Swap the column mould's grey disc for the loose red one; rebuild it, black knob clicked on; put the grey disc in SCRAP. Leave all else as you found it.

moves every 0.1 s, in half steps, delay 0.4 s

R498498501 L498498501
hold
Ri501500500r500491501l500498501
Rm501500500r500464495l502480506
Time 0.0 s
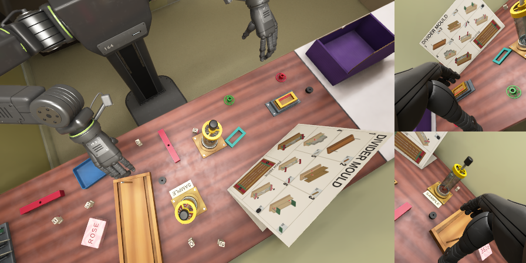C574 R446625270500600500556500417081t513490603i518589604m503590605r489590602l476588586e356579294 L542617357500600500444500583081t513510603i518411604m503410605r489410602l476412586e525575453

Ri502500500m502500500r502446473l505455497
Rr502455456l506448474
Rl504465460
hold
Rl500499486
Rr500500498l501500498
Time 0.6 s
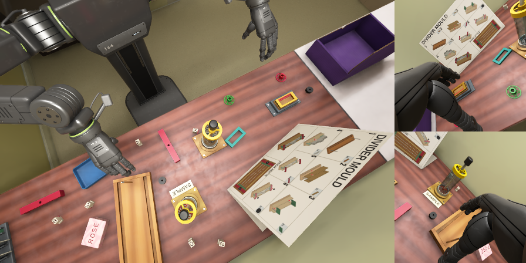C574 R446625270500600500556500417081t513490603i519589604m504590605r489555597l478568591e356579295 L542617357500600500444500583081t513510603i518411604m503410605r489410602l476412586e525575452

Rr500500498l501500498 Lm500501500
Li498500500m500516499r500509501l500502501
Rr500500498 Li497500500m500537488r500536496l502520506
Rl500500499 Li496500500m501548468r502554473l505545497
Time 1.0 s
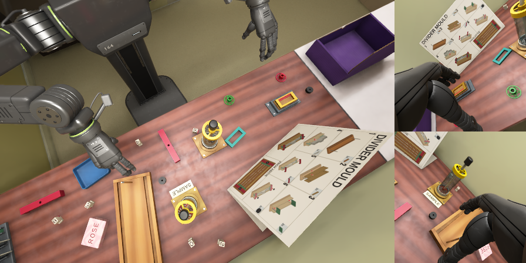C574 R446625270500600500556500417081t513489603i520589604m505590605r491533559l482532552e356579295 L542617357500600500444500583081t513510603i518411604m503410605r489410602l476412586e525575452

Li497500500m502537463r502546457l506552474
Rr500500499 Li498500500m502517472r502522461l504535460
Lr501504479
Rr500501499 Lm500502494l500501486
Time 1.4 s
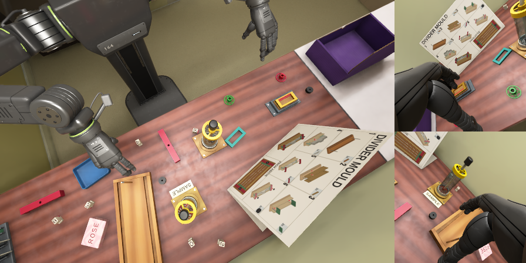C574 R446625270500600500556500417081t513489603i520589604m505590605r491533557l483532551e356579295 L542617357500600500444500583069t513510603i515411604m504446594r489444598l478432591e525575452

Lm500500496r500500498l501500498
Lr500500496l500500498 B501495496
Lr500500498 B504482486
L493498498m500500499r500500498 B508467475
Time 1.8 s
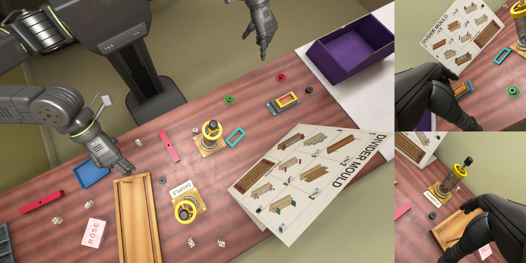C574 R446625270500600500556500417081t513489603i520589604m505590605r491533556l482532550e356579295 L542617357500600500444500583061t513511603i513411604m505463566r492467559l482468553e525575452

B511457467
B511455465
B509460469
B506473479
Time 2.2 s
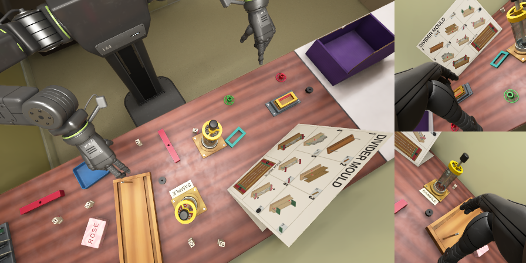C574 R436624265499600500553500415081t513489603i520589604m505590605r492534556l482532550e346580291 L536618348499600499447500585061t513511603i513411604m505463563r492467556l482468551e521575442

hold
R511494514
hold
hold
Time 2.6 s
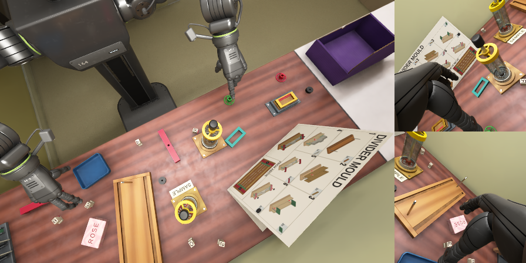C574 R408626247501600501545500411081t513489603i520589604m505590605r492534556l482532550e324579285 L515617321501600501455500589061t513511603i513411604m505463562r492467556l482468551e512575420

hold
hold
hold
hold
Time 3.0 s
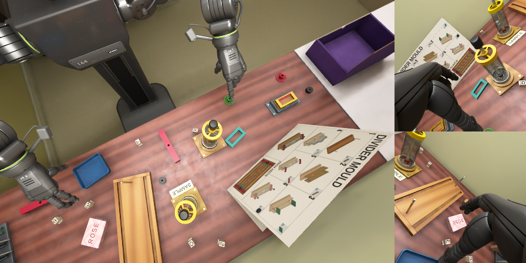C574 R411625250499600500545500411081t513489603i520589604m505590605r492534556l482532550e324579285 L518618324499600500455500589061t513511603i513411604m505463562r492467556l482468551e512576420

hold
hold
hold
R500500503i500499500 L497496497i500501500
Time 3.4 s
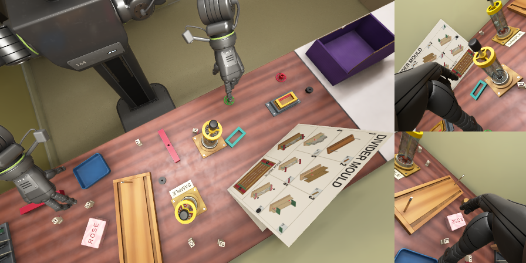C574 R409625249500600500545500411081t513489603i520589604m505590605r492534556l482532550e324579285 L516617323500600500455500589061t513511603i513411604m505463562r492467556l482468551e512575419

R519498510502500493500t500506501i500491501m500494500 L496486480497502505500t500494501i500506501
R542498520507500486500t500511501i500486501m500488500 L496474457495502509500t500489501i500511501
R571498533511502475500t500511501i500486501m500488500 L493460425491504518500t500488501i500514501
R591500542516502469500t500513500i500488500m500488500 L490452402489504522500t500487500i500514500
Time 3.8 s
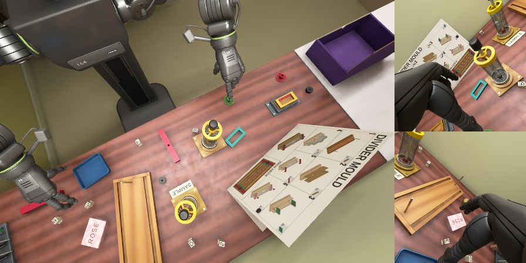C574 R410625249500600500545500411081t513489603i520589604m505590605r492534556l482532550e324579285 L517617323500600500455500589061t513511603i513411604m505463562r492467556l482468551e512575419

R606500547518502465500t500512500i500489500m500488500 L484454386488504526500t500488500i500513500
R612498551518500462500t500513500i500489500m500488500e559502483 L482464383485504525500t500489500i500505500
R613498552518500462500t500513500i500488500m500488500 L479488406487504521500t500494500i500505500
R613498552518502462500t500511500i500495500m500488500 L481510436490504513500t500496500
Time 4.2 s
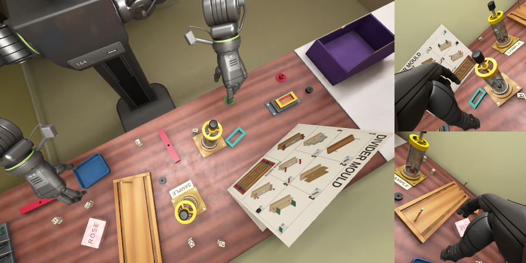C574 R418625253509600504545500410064t513500605i520574606m505578605r492534556l482532550e327579284 L516613314493600497456499590043t513500605i513424605m505463562r492467556l482468551e511571414

R614498554518502462500t500509500i500494500m500495500 L486514467i500505500r500500499
R614498554517502460500t500503500i500497500m500495500 Lt501486498i501515498m500500498r500500498l501499498
R613500552517502460500t500499500i500498500m500499500 Lt500499500i500502500m500501500r500499500l500499500
R613500552518502462500t500507499i500495499m500494499r500500499l500501499 L498500501498500501500i500496500m500500501
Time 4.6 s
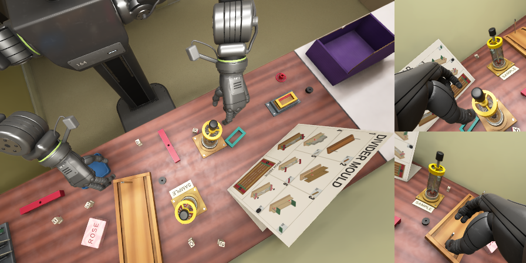C574 R441625262532593516544500410032t513517605i520560606m505562605r492534556l482532550e340580280 L512609294478597491459499591027t513488605i513434605m505463562r492467556l482468551e510566395

R613500552518502462500t500502500i500500499m500499500r500500499l500501500e582534492 Li499492501m500500501r500500501l500500501
R613500552518502462500t500506499i500497499m500497499e584540496
R613502552517502460500t500498500i500502500m500501500r500500501e584548498
R613502552517502460500m500501500
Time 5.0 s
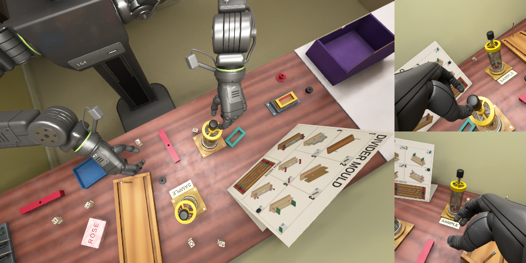C574 R462624271552582524543500410025t513520605i520557605m505558605r492534556l482532550e353585277 L512610293477597490460500591019t513483604i513440605m505464562r492466555l482467550e510566394

R613500552517502460500
R609500551516502463500
R591502542513502471500
R568504532
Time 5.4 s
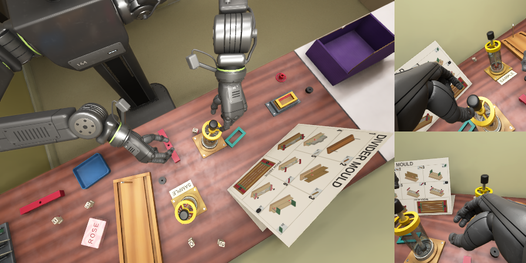C574 R482624280568566531542500409021t513523604i520556605m505556605r492534556l482533550e368592277 L512610292477597490460500591024t513486604i513435605m505463562r492466556l482467550e511566394

R539502520502500490500
hold
R503498503500500497500
hold
